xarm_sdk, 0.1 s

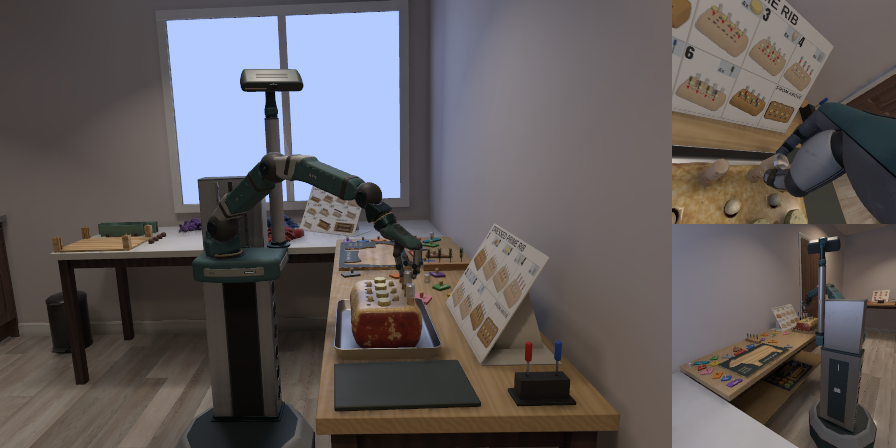R 466 610 181, 0 0 -100, 57 82 0, 9, tips 16 29 124, 15 63 126, 7 44 71. Base. Camera 1718 474 559, -98 -4 -19, -4 100 -3
arm.set_servo_cartesian([465.6, 609.6, 180.7, 179.9, 0.0, 145.2])
arm.set_gripper_position(84)
arm.move_thumb(15.6, 28.9, 124.3)
arm.move_index(15.1, 63.1, 125.6)
arm.move_middle(6.6, 43.7, 71.0)
base.move(0.0, 0.0, 0.0)

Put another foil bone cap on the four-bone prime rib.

arm.set_servo_cartesian([465.6, 609.8, 167.4, 179.9, 0.0, 145.2])
arm.set_gripper_position(0)
arm.move_thumb(15.5, 32.0, 123.9)
arm.move_index(15.3, 60.6, 125.0)
arm.move_middle(6.5, 43.6, 70.7)
